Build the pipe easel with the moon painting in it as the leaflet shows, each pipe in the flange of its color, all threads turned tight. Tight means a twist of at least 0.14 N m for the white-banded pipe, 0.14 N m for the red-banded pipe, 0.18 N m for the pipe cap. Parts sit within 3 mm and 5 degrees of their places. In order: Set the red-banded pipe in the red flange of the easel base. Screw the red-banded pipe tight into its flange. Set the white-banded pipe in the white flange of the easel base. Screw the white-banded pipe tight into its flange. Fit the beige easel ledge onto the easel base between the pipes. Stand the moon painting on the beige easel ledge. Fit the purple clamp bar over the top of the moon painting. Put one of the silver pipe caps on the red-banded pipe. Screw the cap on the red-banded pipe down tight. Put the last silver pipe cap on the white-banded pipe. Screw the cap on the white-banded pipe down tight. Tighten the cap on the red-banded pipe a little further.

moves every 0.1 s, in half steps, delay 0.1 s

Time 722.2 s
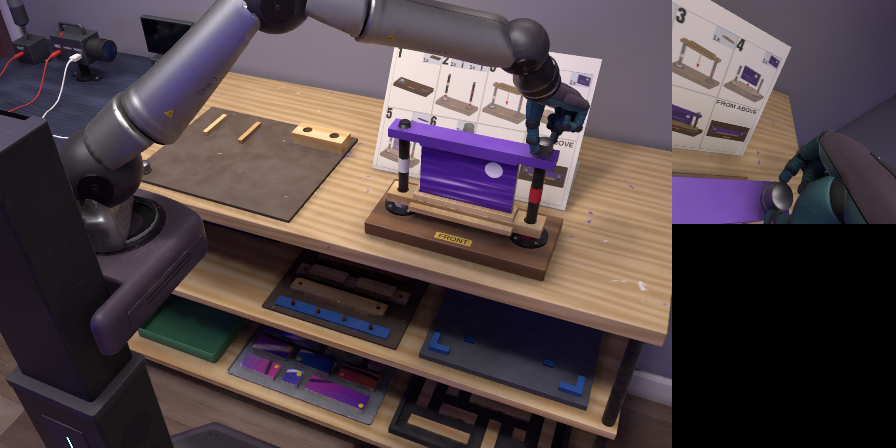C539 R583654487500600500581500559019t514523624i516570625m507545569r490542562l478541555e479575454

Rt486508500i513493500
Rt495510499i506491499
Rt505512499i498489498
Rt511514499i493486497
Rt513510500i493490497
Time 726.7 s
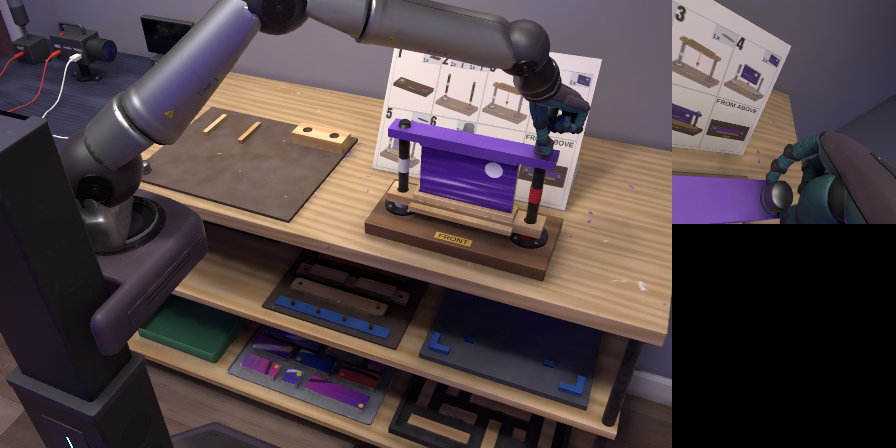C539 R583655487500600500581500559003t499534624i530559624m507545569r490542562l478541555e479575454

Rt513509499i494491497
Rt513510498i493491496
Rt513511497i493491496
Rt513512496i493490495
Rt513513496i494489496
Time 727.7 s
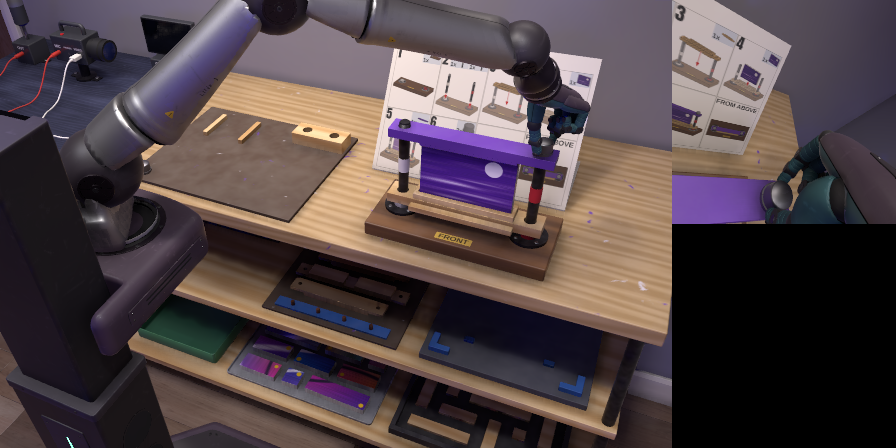C539 R583655487500600500581500559014t514526625i516565625m507545569r490542562l478541555e479575454

Rt497498499i504503500
Rt490501500i510500500
Rt485505500i514495500
Rt485508500i514493500
Rt492509500i507492499
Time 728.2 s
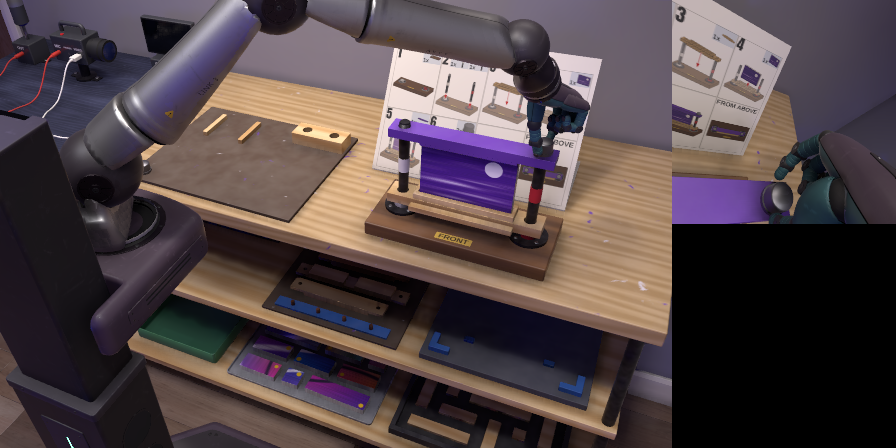C539 R583655488500600500581500559017t506524625i525569625m507545569r490542562l478541555e479575454

Rt502511500i499490498
Rt510514499i493487497
Rt511514498i492487496
Rt512509499i494491497
Rt512509499i494491497
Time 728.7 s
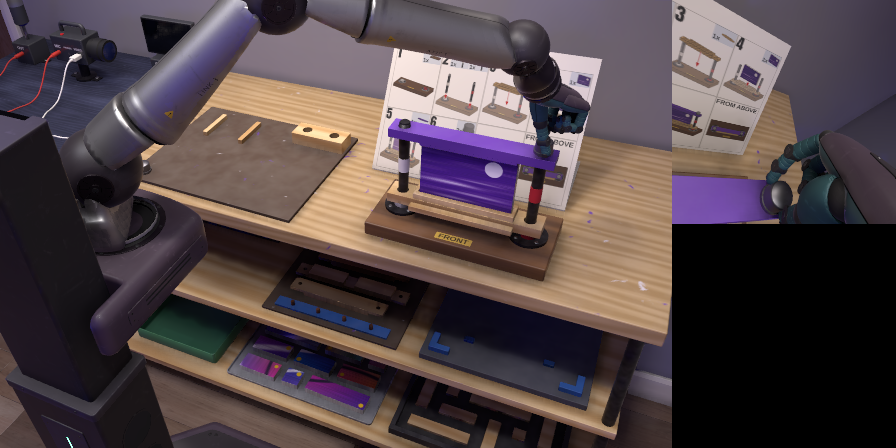C539 R583655487500600500581500559003t500533625i529559625m507545569r490542562l478541555e479575454

Rt513509498i494491496
Rt514510498i494491496
Rt514511497i493491496
Rt514513497i493490496
Rt514514496i494489496
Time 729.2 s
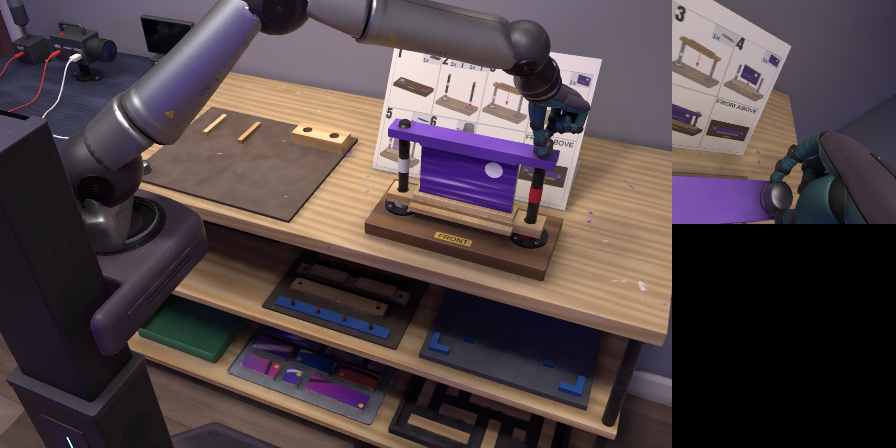C539 R583655487500600500581500559010t505529625i524562625m507545569r490542562l478541555e479575454

Ri496488496
hold
Rt503499499i498503500
Rt502496499i499506500
Rt499496500i501505500
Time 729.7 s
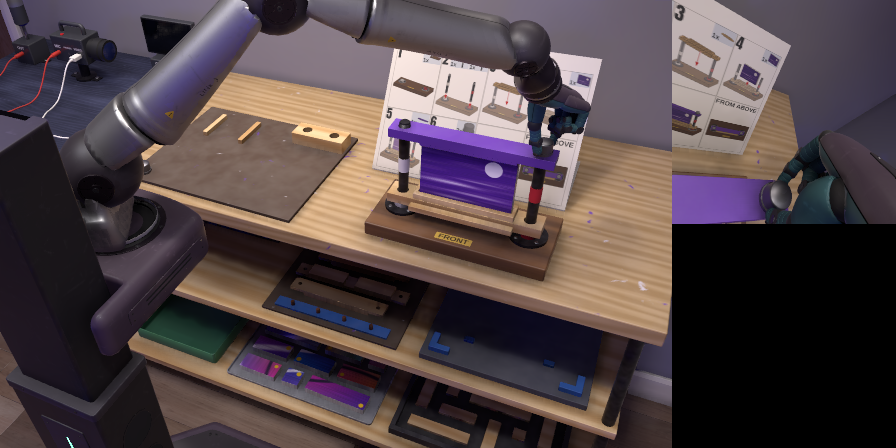C539 R583655487500600500581500559014t514526625i516566625m507545569r490542562l478541555e479575454

Rt494499500i507502500
Rt487503500i513497500
Rt484508500i515493500
Rt489509500i510492500
R496498499t498511500i502491499
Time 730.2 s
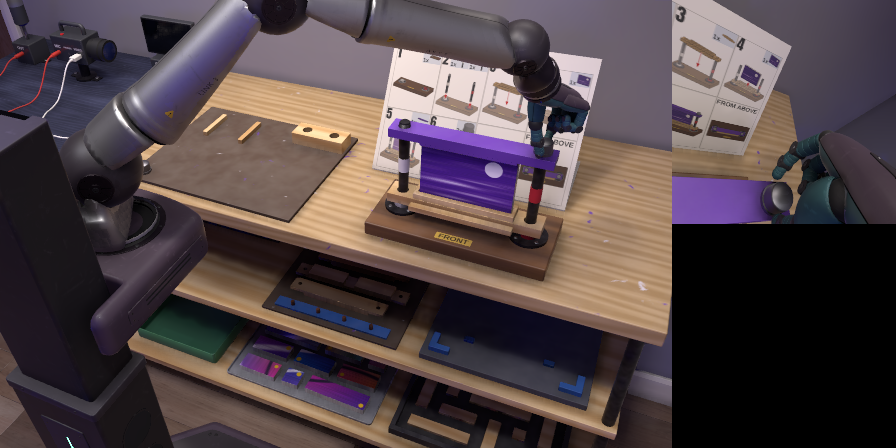C539 R583655488500600500581500559016t502525625i528567625m507545569r490542562l478541555e479575454

Rt508513499i495488497
Rt511514498i492486496
Rt513509499i494491497
hold
Rt513509499i494492496
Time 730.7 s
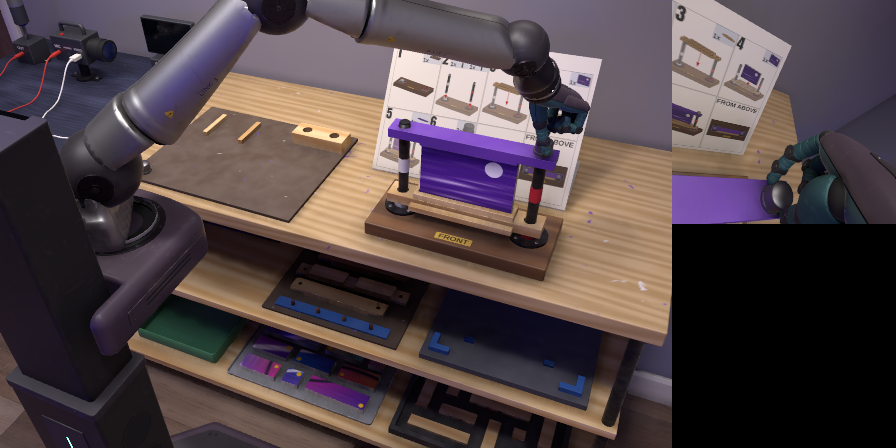C539 R583655487500600500581500559003t500533625i529559625m507545569r490542562l478541555e479575454

Rt513510498i494491496
Rt514511497i493491496
Rt514512496i494490496
Rt514513496i494490496
Ri495489496
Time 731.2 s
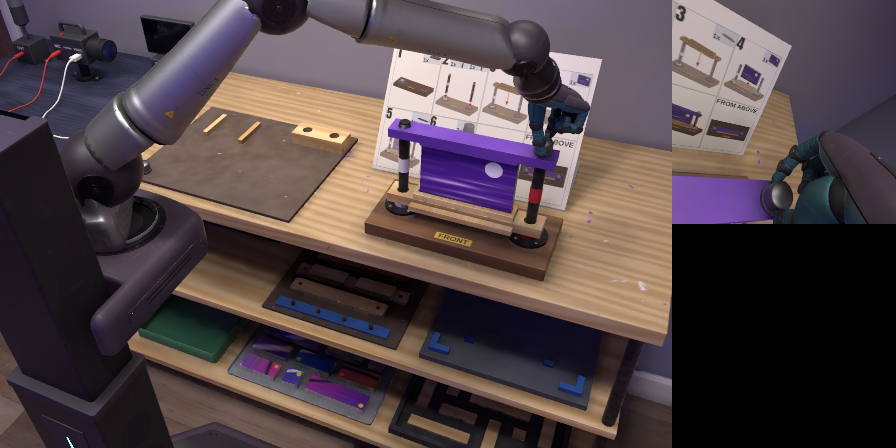C539 R583655487500600500581500559011t507528625i522563625m507545569r490542562l478541555e479575454

Rt510515496
Rt504500500i497502500
Rt502497499i498505500
Rt501496499i499505500
Rt496498500i504503500
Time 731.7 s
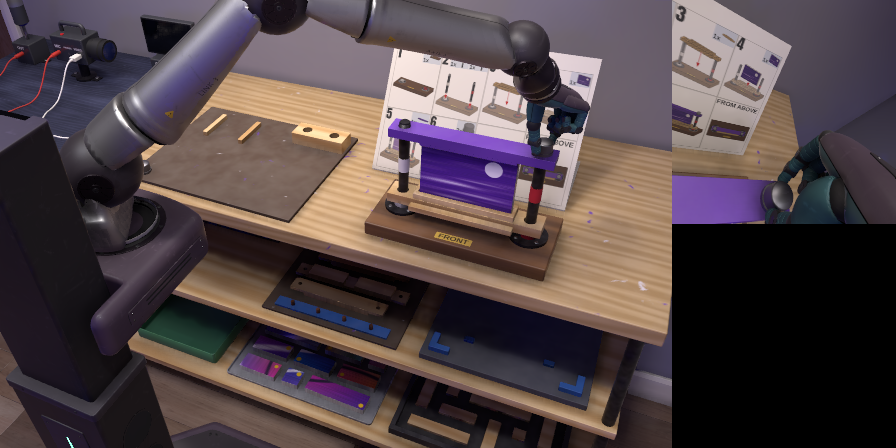C539 R583655487500600500581500559016t514525625i515567625m507545569r490542562l478541555e479575454

Rt489501500i511499500
Rt484506500i515495500
Rt486508500i513493500
Rt495510500i506491499
Rt505512500i498489498
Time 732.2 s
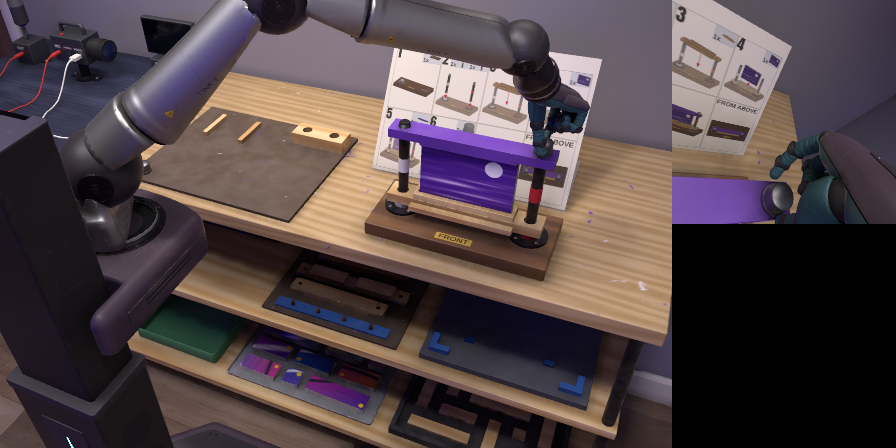C539 R583655488500600500581500559013t499527625i530566625m507545569r490542562l478541555e479575454

Rt511515498i493486496
Rt513510499i493490497
hold
Rt513509499i494491497
Ri494491496
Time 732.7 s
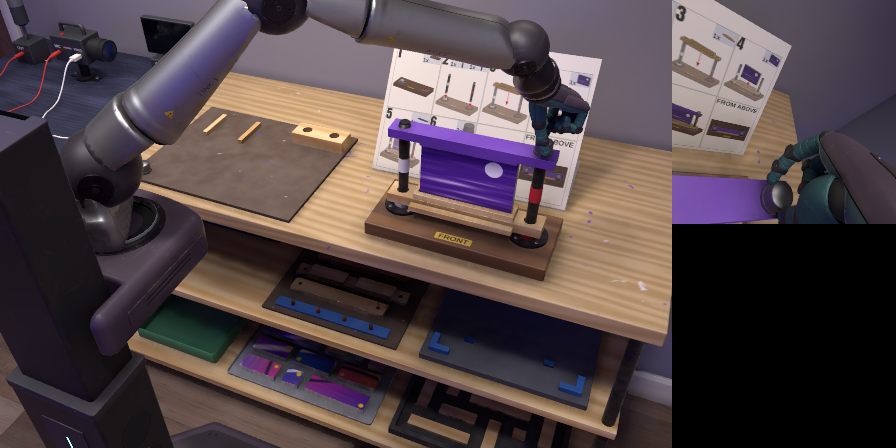C539 R583655487500600500581500559005t501532625i529559625m507545569r490542562l478541555e479575454

Rt513511497i493491496
Rt514512497i493491496
Rt513513496i493490496
Rt512514496i494489496
Rt511515495
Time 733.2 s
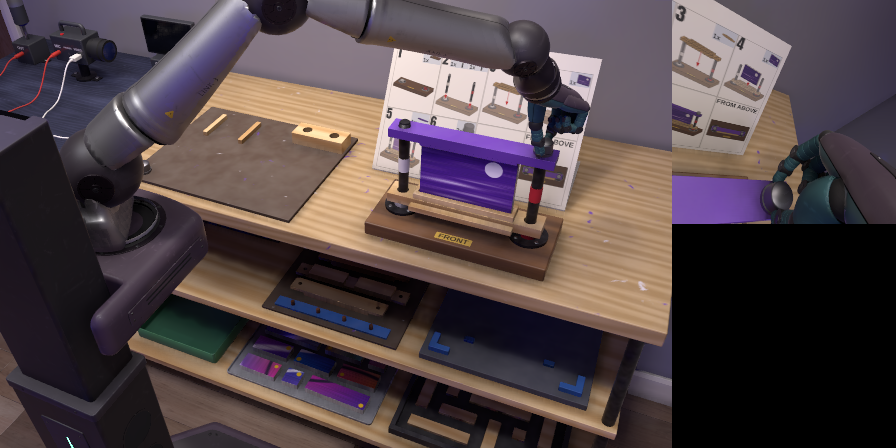C539 R583655487500600500581500559012t509527625i521564625m507545569r490542562l478541555e479575454

Rt505500499i497502500
Rt502498499i498504500
Rt501496500i499506500
Rt497498500i502504500
Rt492500500i509501500
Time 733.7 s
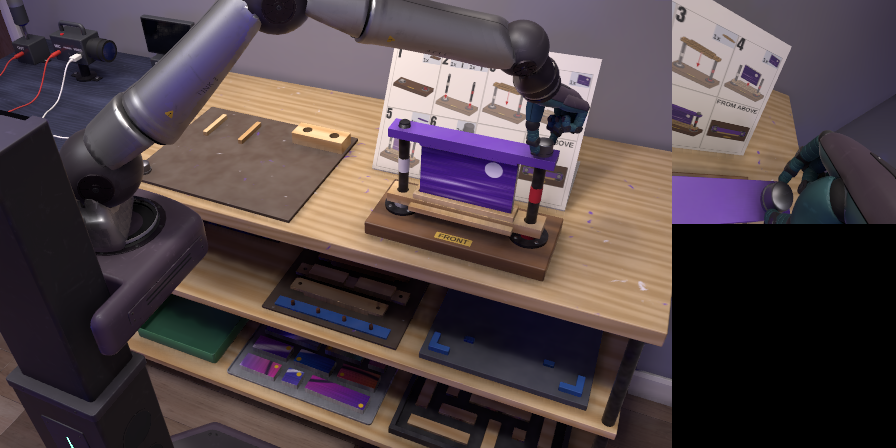C539 R582655488500600500581500559017t515524624i515568625m507545569r490542562l478541555e479575454

R499500497t486504500i514496500
Rt485508500i515492500
Rt491509500i509492500
Rt500511500i500490499
R496498499t508514499i493487497
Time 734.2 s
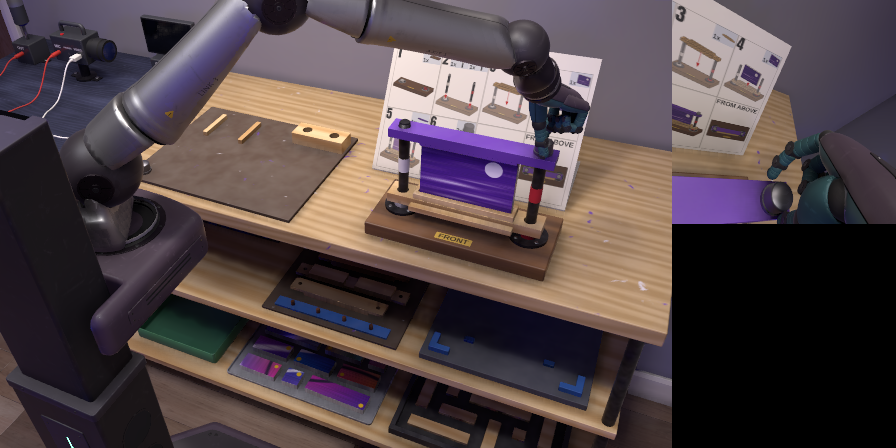C539 R583655487500600500581500559010t498529625i532564625m507545569r490542562l478541555e479575454

Rt511514498i492486495
Rt512509499i494491496
Rt513509499
Rt514509499i494492497
Rt513510498i493491496
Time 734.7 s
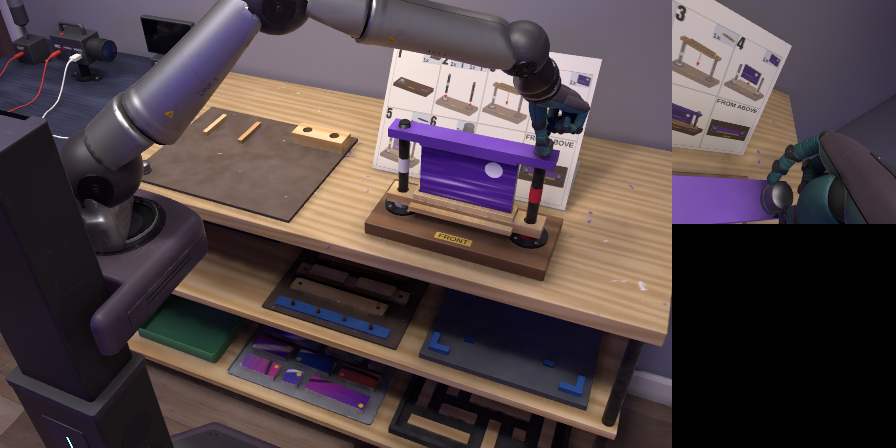C539 R583655487500600500581500559005t501532625i528560625m507545569r490542562l478541555e479575454

Rt514511497i493491496
Rt513512496i493490495
Rt513514496i495489496
Ri496488496
Rt510515495
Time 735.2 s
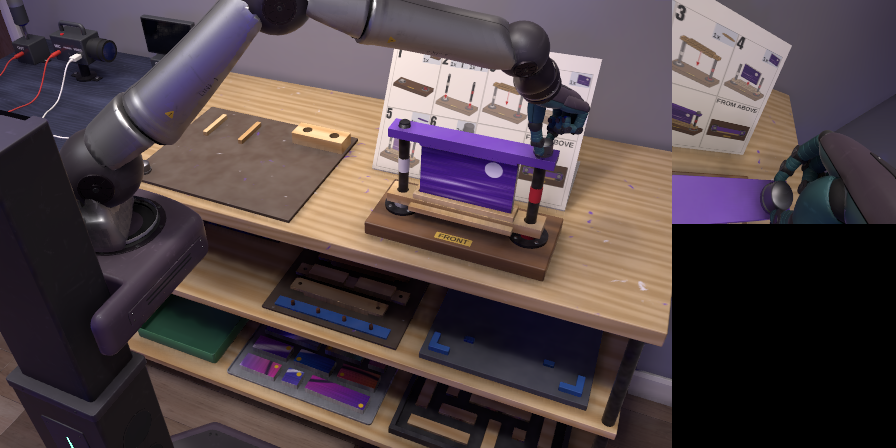C539 R583655487500600500581500559012t510527625i519564625m507545569r490542562l478541555e479575454

Rt503499499i497502500
Rt502496499i499505500
Rt500496500i500505500
Rt495498500i506503500
Rt488502500i512498500
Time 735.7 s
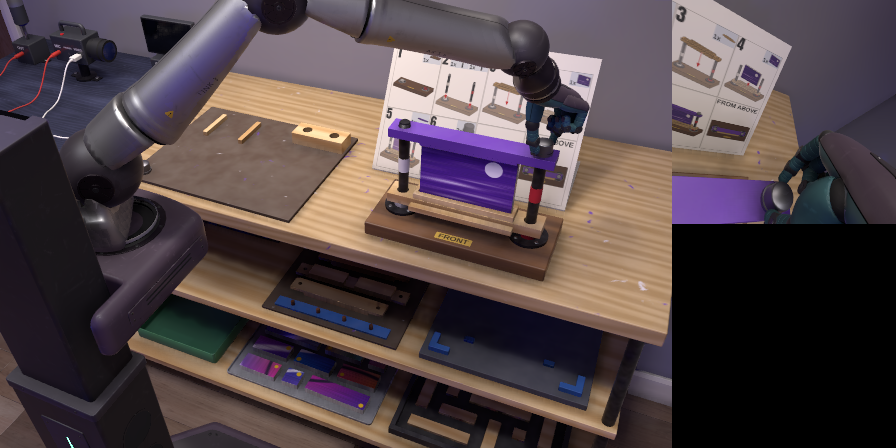C539 R582655488500600500581500559018t515524624i516569625m507545569r490542562l478541555e479575454

Rt484507500i515494500
Rt487509500i511492500
Rt496510500i504491499
Rt506513499i496488497
Rt511514498i492486496
